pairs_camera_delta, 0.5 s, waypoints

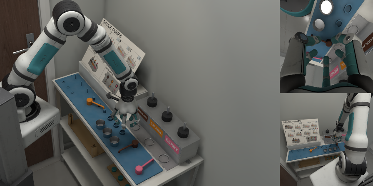R -69 138 1658, -9 76 64, 98 -3 18, 53, tips 0 -34 146, 32 -11 146, 20 28 146, -21 28 146, -33 -10 146. Base. Camera 1330, 9 -76 -64

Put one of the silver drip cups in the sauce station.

position x=-72 y=+57 z=+17 rotation rx=+1.5 ry=-13.3 rz=-11.2 grip=+1 thumb thumb_x=+0 thumb_y=+1 thumb_z=+0 index index_x=-1 index_y=+1 index_z=+0 middle middle_x=-1 middle_y=-1 middle_z=+0 ring ring_x=+1 ring_y=+0 ring_z=+0 little little_x=+1 little_y=+0 little_z=+0 | base forward=+0 left=+0 turn_left=+0.0
